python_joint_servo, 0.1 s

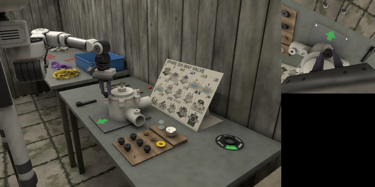R joints -70 101 88 138 81 83 -97, 562 -1 929, 0 0 -100, -48 88 0, 27. Torso joints 636. Base. Camera 50 -892 1310, 60 72 -37, 76 -65 -3
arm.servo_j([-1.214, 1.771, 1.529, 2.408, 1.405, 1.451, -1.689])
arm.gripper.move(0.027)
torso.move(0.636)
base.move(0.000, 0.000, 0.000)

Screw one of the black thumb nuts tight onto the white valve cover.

arm.servo_j([-1.213, 1.737, 1.516, 2.408, 1.419, 1.484, -1.169])
arm.gripper.move(0.016)
